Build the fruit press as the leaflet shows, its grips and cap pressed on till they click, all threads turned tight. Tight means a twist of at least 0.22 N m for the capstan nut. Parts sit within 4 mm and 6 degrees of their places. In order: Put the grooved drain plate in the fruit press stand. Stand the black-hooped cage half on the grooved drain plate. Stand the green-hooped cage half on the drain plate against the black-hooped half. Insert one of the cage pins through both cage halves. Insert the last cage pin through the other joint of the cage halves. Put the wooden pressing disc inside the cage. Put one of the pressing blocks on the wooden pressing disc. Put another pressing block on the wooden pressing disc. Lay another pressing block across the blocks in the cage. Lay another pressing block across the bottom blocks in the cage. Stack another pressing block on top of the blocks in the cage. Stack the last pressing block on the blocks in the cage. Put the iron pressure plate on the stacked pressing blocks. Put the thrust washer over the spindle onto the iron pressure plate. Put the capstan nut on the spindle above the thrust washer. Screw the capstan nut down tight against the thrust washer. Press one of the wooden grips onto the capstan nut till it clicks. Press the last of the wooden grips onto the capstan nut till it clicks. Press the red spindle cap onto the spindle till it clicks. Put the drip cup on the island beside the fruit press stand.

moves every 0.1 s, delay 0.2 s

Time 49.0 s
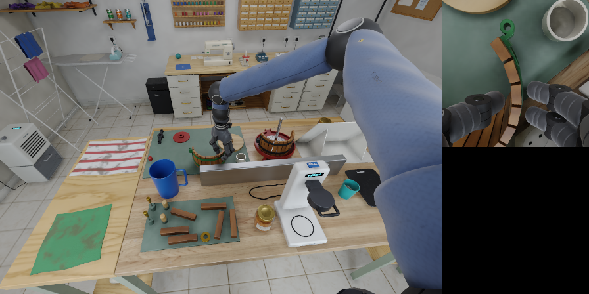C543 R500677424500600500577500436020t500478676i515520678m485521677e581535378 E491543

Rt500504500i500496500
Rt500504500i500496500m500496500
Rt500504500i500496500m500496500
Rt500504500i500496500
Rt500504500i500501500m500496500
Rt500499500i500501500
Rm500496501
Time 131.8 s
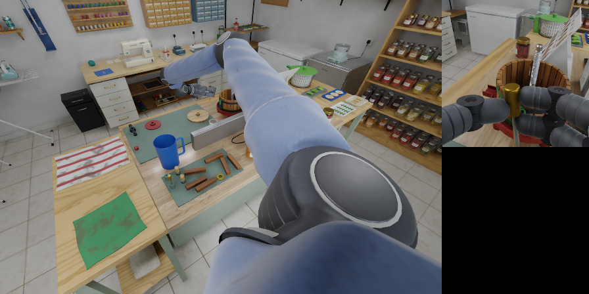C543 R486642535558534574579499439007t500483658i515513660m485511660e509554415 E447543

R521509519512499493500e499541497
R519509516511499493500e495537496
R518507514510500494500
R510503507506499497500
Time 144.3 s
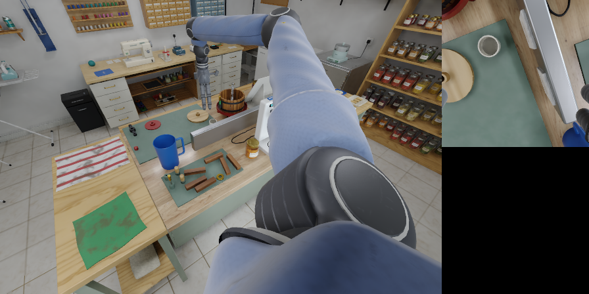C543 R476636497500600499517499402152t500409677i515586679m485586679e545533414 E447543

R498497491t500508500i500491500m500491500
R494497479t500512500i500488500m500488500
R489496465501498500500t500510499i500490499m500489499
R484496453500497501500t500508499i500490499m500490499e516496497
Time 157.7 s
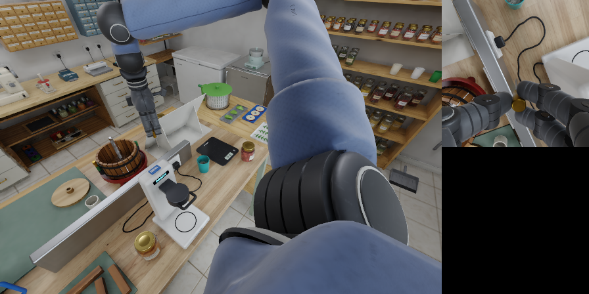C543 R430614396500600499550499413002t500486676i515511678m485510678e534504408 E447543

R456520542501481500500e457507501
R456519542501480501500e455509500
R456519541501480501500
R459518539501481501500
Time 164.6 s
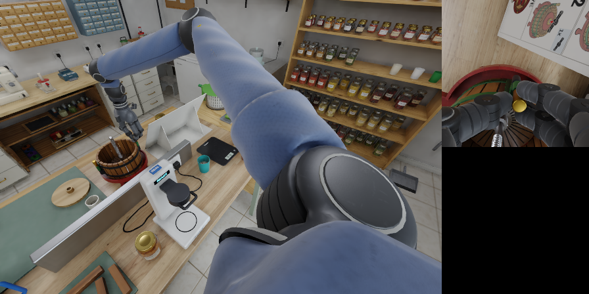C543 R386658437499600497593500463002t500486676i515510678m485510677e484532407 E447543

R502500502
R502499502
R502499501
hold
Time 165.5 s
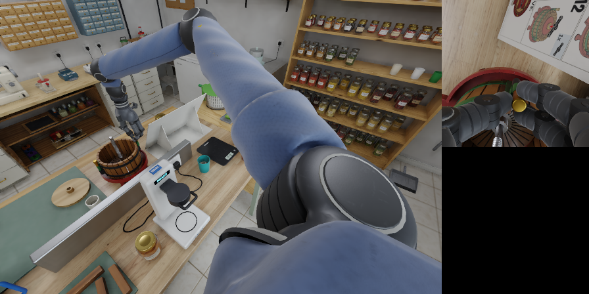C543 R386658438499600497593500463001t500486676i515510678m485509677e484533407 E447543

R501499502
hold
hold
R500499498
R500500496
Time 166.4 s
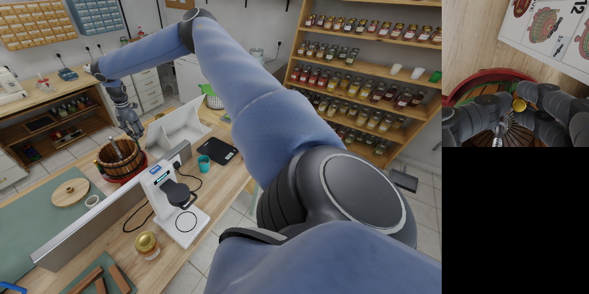C543 R386658439499600497593500463001t500486676i515510678m485509677e484533407 E447543

Rt500497500i500504500m500505501
Rt500492500i500510500m500511501
Rt500490500i500512500m500513501
Rt500492501i500510501m500514502
Rm500513502
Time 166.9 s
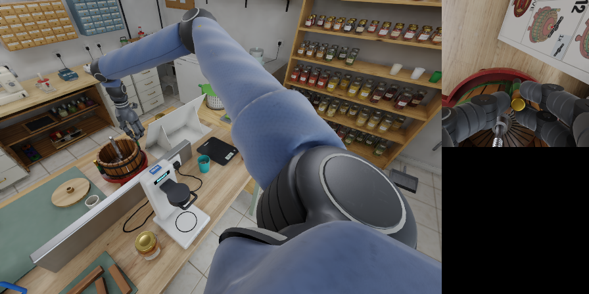C543 R386659438499600497593500463014t500479676i515518677m485514676e484533407 E447543

Ri500502500m500512502
Rm500510502
Rm500505502
Rm500497500
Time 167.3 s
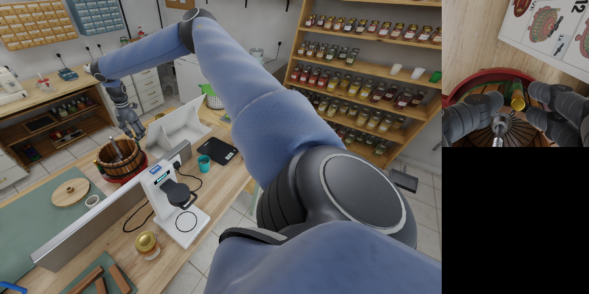C543 R386659438499600497593500463027t500475677i515523678m485527678e484533407 E447543

Rm500495500
Rm500495499
hold
R500498498 E507501
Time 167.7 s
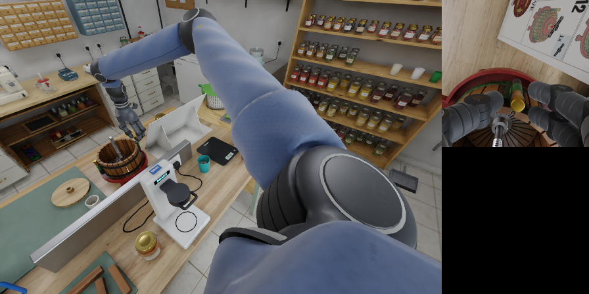C543 R386659438499600497593500463026t500475677i515523678m485524678e484533407 E447543

E529502
E562504
E596506
E622507
E634507
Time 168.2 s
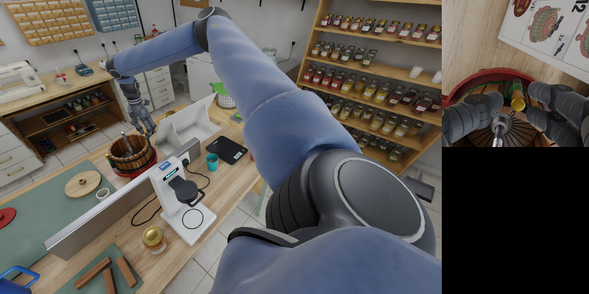C544 R418659453499600498586500450026t500475677i515523678m485523678e510532407 E456543

E632507
E615506
E584505
hold
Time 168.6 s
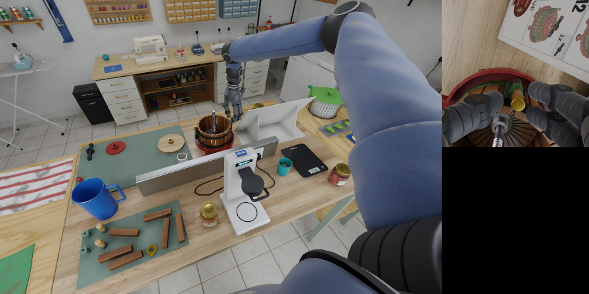C546 R547658463498600499547500412026t500475677i515523678m485523678e602532376 E487545

hold
hold
hold
hold
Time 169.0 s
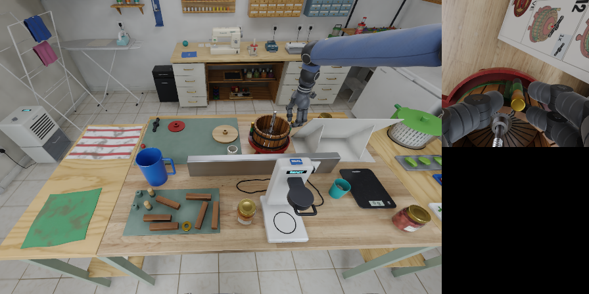C546 R597658447497600499527500404026t500475677i515523678m485523678e632532350 E500546

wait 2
R499485499
R499471499
R499454498e496477498
R498446497
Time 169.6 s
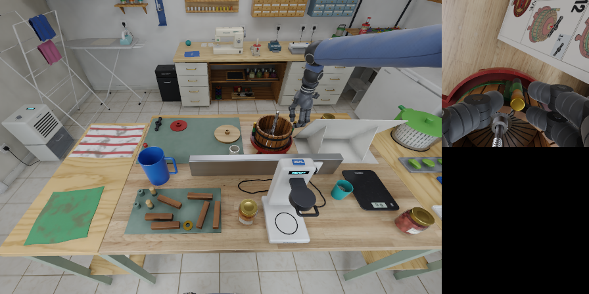C546 R598654447497600499526500404026t500475677i515523678m485523678e632529348 E500546

R491441501
R481445503499501501500
R462462508499503503500
R447483511500504505500
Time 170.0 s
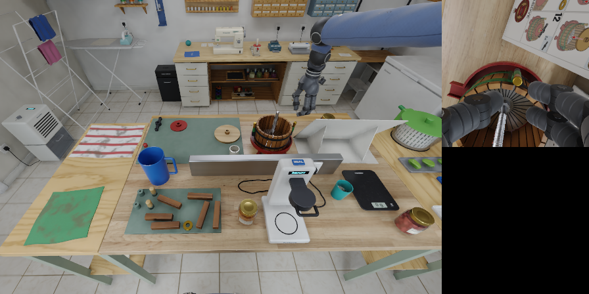C546 R596632447497600500526501403026t500475677i515523678m485523678e631517346 E500546

R440500513500504506500e473510519
R439508513500504506500e472514520
R439511511500504506500e472518520
R439511511501504506500e474520518
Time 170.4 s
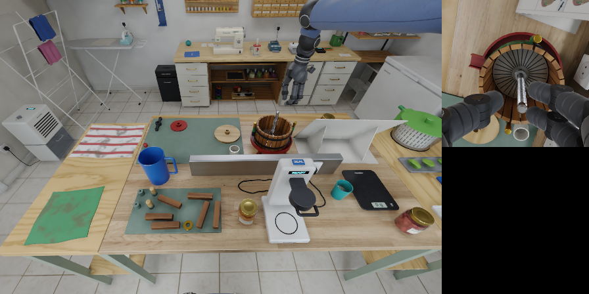C546 R574626452490599499521502402026t500475677i515523678m485523678e621518353 E500546

R439512511502504506500e474522518
R439511512502504507500e474523517
R439513512501505507500e471523517
R439514512502505506500
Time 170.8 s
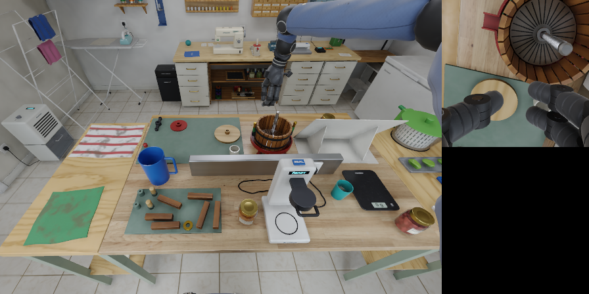C546 R549632458482598501515504401026t500475677i515523678m485523678e610525360 E500546

R442518512502504506500
R446527510502504506500
R455538508502504505500
R467548505502503504500
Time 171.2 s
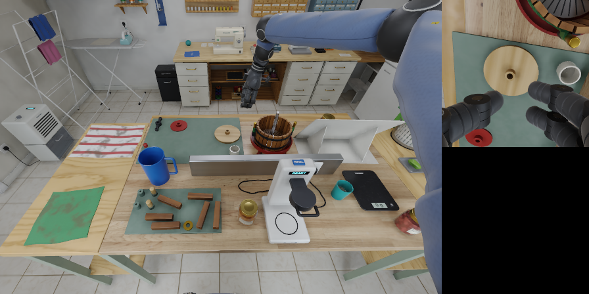C546 R524639463474596503508506400026t500475677i515523678m485523678e598535366 E500546

R480555503
R491559501
R497557499
R499552498
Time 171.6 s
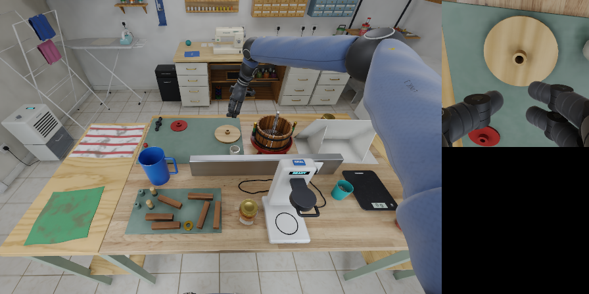C546 R512661466470595505504507400025t500475677i515523678m485523678e591550369 E500546

R500538499
R501526498
R500512498
hold
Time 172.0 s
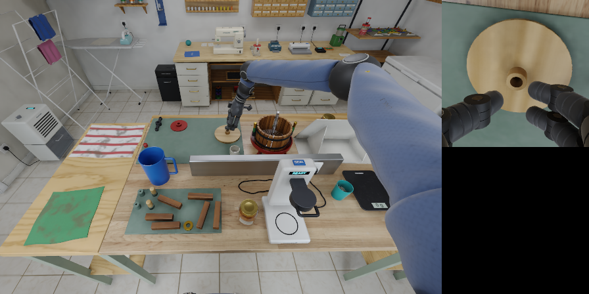C546 R512680466470595506504507400025t500475677i515523678m485523678e588561369 E500546

hold
R499498499500500500500
hold
hold
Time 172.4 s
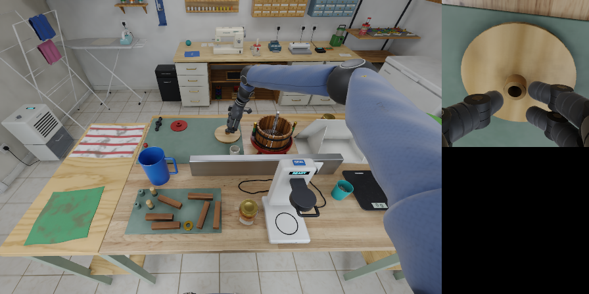C546 R512683466470595506504508400025t500475677i515523678m485523678e588562369 E500546

Rt500493499i500489500m500507500
Rt500493500i500476490
Ri500476489
Ri500478488m500503500
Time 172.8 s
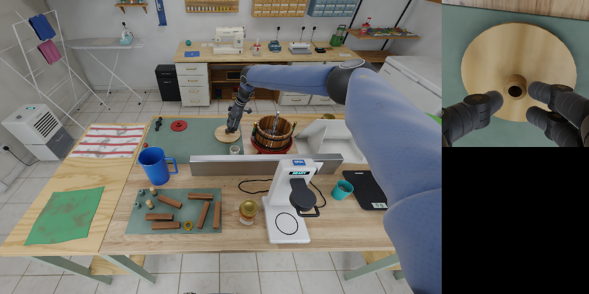C546 R512683466470595506504508400028t500472677i515518678m485526678e588562369 E500546

Rt500499500i500485489
Ri500489490
Ri500493491
hold
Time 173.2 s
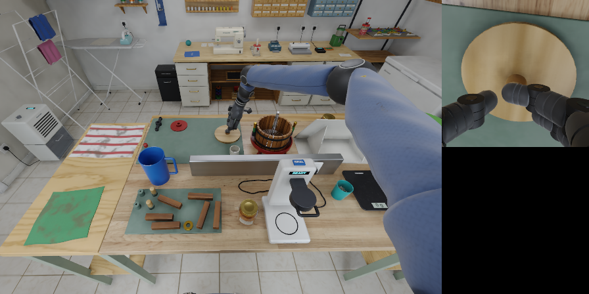C546 R512683466470595506504508400020t500468677i515491663m485530678e588562369 E500546

hold
R500508499e490507503
R500518500e487513502
R499521500
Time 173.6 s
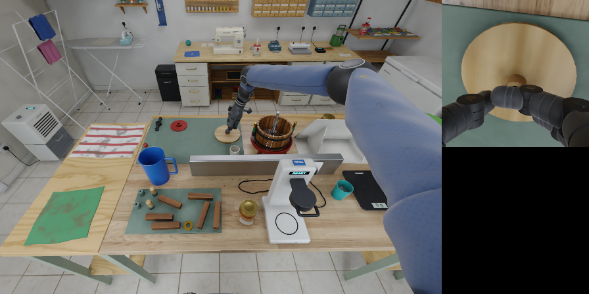C546 R512683466470595506504508400018t500468677i515486656m485530678e588563369 E500546

R498516499
R499508498
hold
R500500499
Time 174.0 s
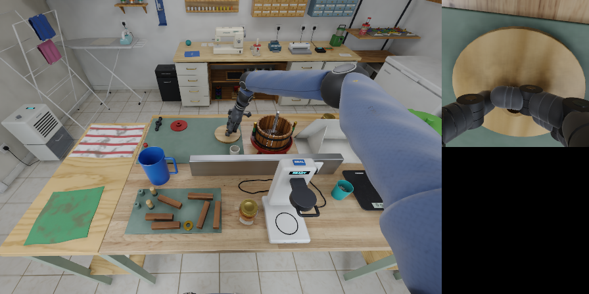C546 R512691466470595506504507400018t500468677i515486656m485530678e585567369 E500546

Rm500501501
Rt500511500
Rt500522499m500489501
Rt500522498m500484500
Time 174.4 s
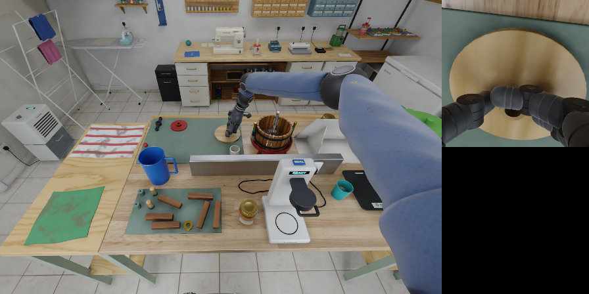C546 R512691467469595506504507400018t500468677i515486656m485530678e585567370 E500546

Rt500522497
Rt500525493
Rt500529490m500490498
Rt500533484
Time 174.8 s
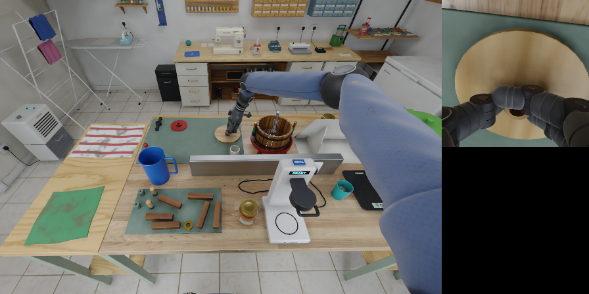C546 R512690467470595507504508400003t500481679i515489657m485524680e586567370 E500546

Rt500536478
Rt500537476
Rt500536476
hold
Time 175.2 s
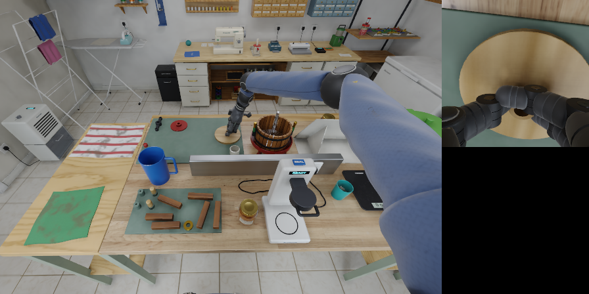C546 R512690467469595506504507400000t500489677i515491658m485530681e585567370 E500546

hold
hold
R499495497
R499486497
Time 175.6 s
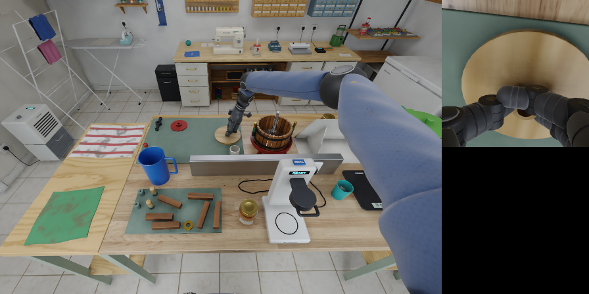C546 R512690467469595505504507400000t500491676i515492658m485532681e585567370 E500546

R499479498
R499478498t500499500
R498484498t500496501
hold
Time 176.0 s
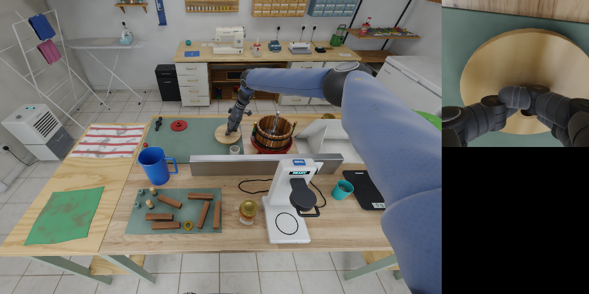C546 R512685466470595506504507400000t500494674i515493658m485535683e588562369 E500546

Rt500505498
Rt500513495
Rt500520492
R500497498t500525489
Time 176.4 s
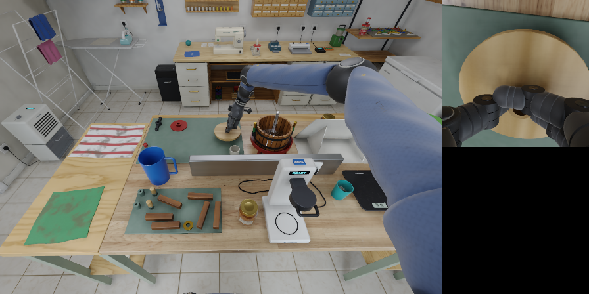C546 R512683466470595506504508400000t500485677i515488657m485528682e588562369 E500546

R500489498t500526489
R499477498t500513495
R500463499t500508496
R504453499t500505497
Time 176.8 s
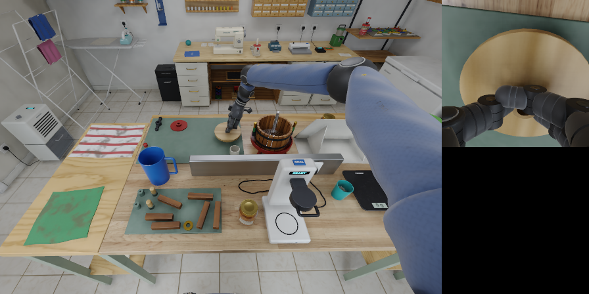C546 R512680466470595506504508400000t500491676i515491658m485532683e589559369 E500546

R509449500t500504497
R515451500
R521457502499501500500t500507497
R527464503t500513495e510479496
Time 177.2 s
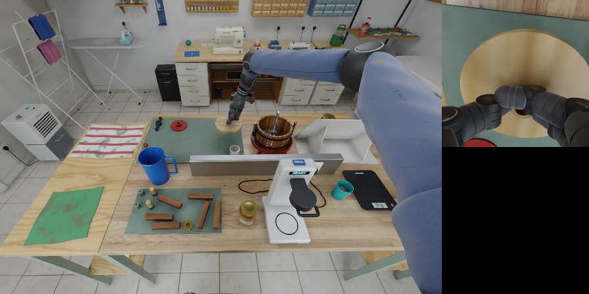C546 R515662467470595507504508400000t500486677i515489657m485529682e595548368 E500546

R529470503t500518492
R532475503500501500500t500523489
R531479503t500520490
R533483503499501500500t500512495
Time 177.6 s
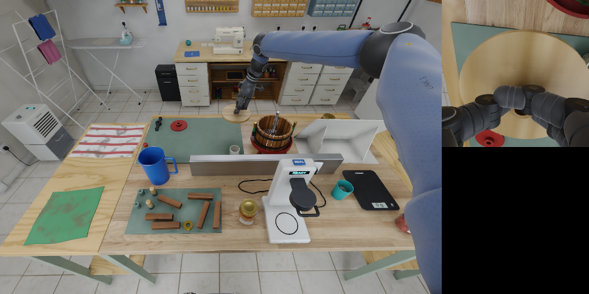C546 R527647468469595506503508400000t500488676i515489658m485530682e602539365 E500546

R532484504t500508496
R532484504t500506497
R532484503500501500500
R533484503t500508497
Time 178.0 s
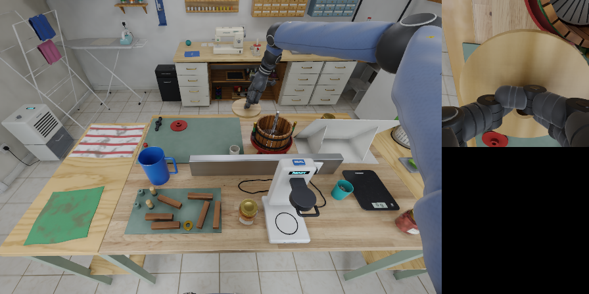C546 R541641471469595506501507400000t500488676i515490658m485530682e607535362 E500546

R533484503500501499500t500510496
R532484503500501499500t500513495
R532484503t500515494
R532485503499501500500t500513495
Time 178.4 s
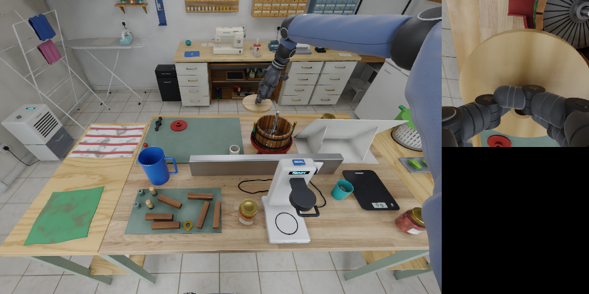C546 R555635472469595507500507400000t500487677i515489657m485529682e612532360 E500546

R529486502t500509496
R525487502500501500500
R518490501t500508496
R507494499
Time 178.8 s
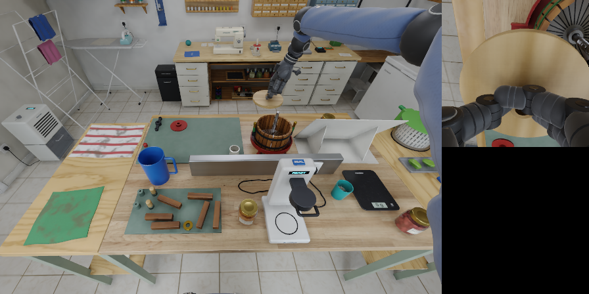C546 R569629475469595507499507400000t500487677i515489658m485529682e614530358 E500546

R500497498t500510496
hold
hold
hold
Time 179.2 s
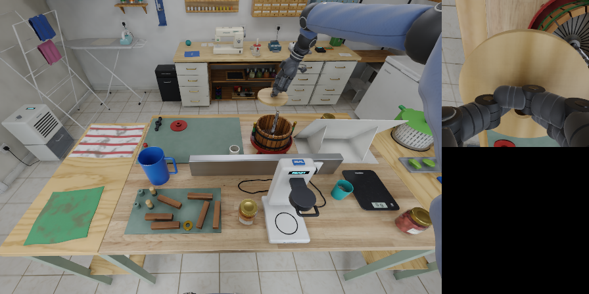C546 R572628475469595507498507400000t500487677i515489657m485529682e614529358 E500546

R500499485t500508497
R500500471e526498487
R502499462t500511496
R501498460500500500500
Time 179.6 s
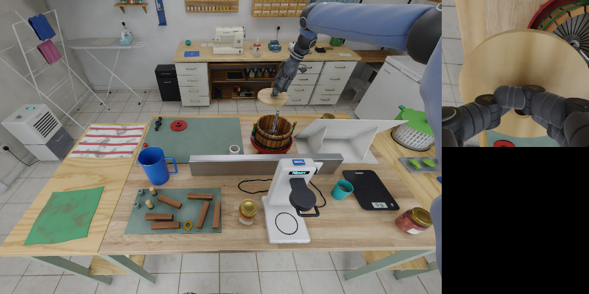C546 R572628471469595507498507400000t500486677i515489657m485529682e622528354 E500546

R500499459t500513495
R499500460499500499500t500515493
R500500466t500514494
R499499474t500509496
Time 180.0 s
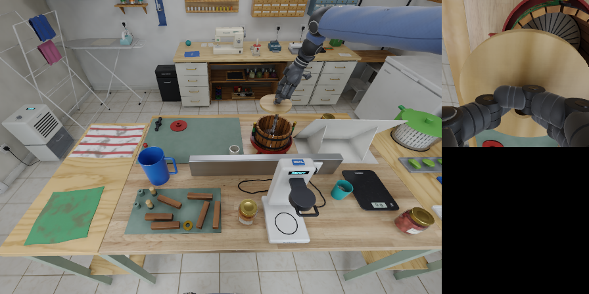C546 R572629455470595508498508400000t500487677i515489658m485529682e637528345 E500546

R499499485t500510496
hold
R499502499t500509496
R499506499t500508497
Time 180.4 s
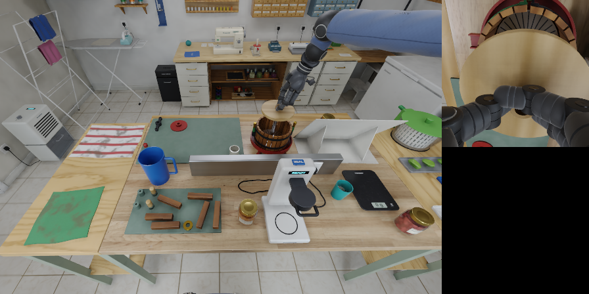C546 R573629446471595507498507400000t500487677i515489658m485529682e642528341 E500546

R499508498t500509496
R499509498t500510496
R498517498t500509496
R498525498
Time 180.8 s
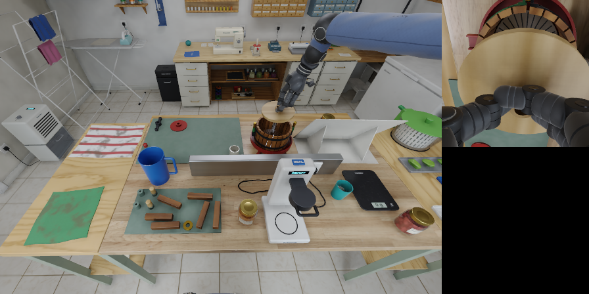C546 R573632446471595507498507400000t500487677i515489657m485529682e642530341 E500546

R498531498t500512495e495517507
R497535498t500517493e495519507
R496535498t500522490e495521507
R496535497t500527486e496522506
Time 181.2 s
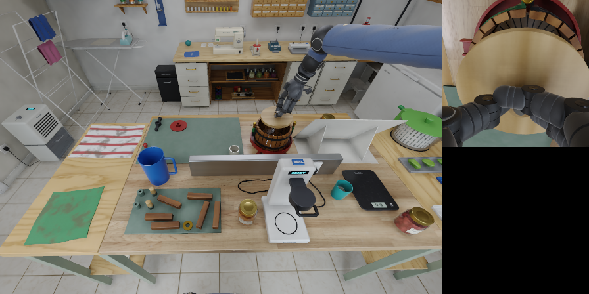C546 R573644447471595506498506400000t500486677i515488657m485528682e641536343 E500546

R496536497t500531484
R496536496t500531483
R496535496
R496532495
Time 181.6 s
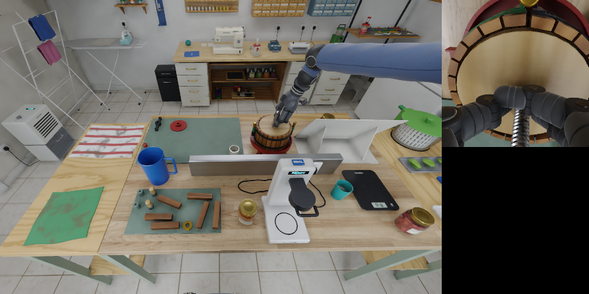C546 R573660447471595507498506400000t500489676i515490658m485530682e640544345 E500546

R495525495
R495517495
R495508495
hold
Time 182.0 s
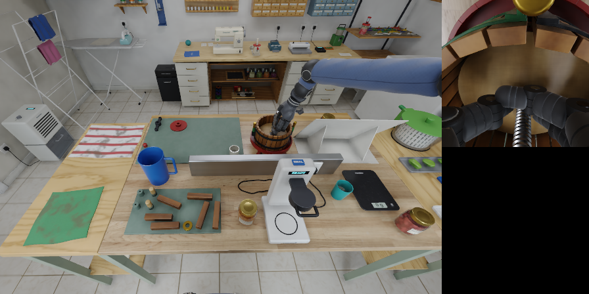C546 R573672447471595507498507400000t500490676i515490658m485530682e639550346 E500546

hold
Rt500487501m500500496
Rt500482499m500505496
Rt500484497m500509496
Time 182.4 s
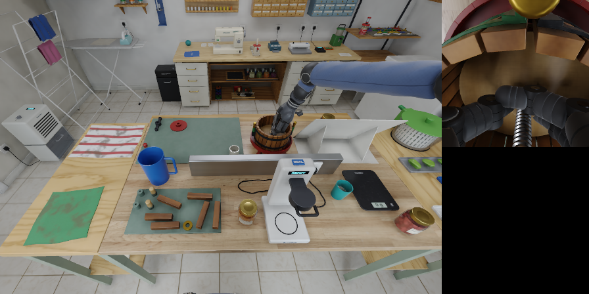C546 R573673447471595507498507400000t500490676i515490658m485531682e639551346 E500546

R498499498t500482500m500502497
Rt500492502m500496499
Rt500497502m500493500
Rt500502501m500495501
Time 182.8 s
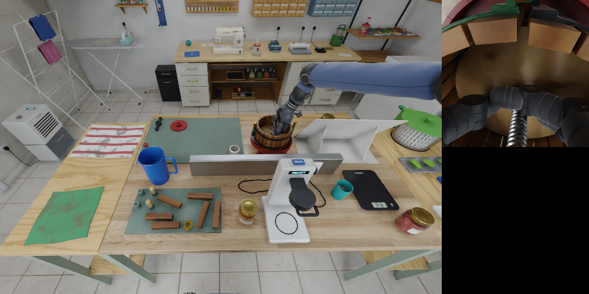C546 R573674447471595507498507400019t500469675i515486655m485535677e639551346 E500546

Rt500503500
R499498499500500500500m500499501
hold
hold
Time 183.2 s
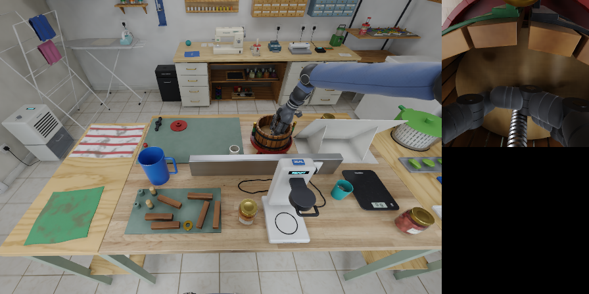C546 R573674447470595507498506400015t500470676i515486655m485529678e639551346 E500546

hold
R499484499
R499468499
R499451499e502475497
R499443498e501471497
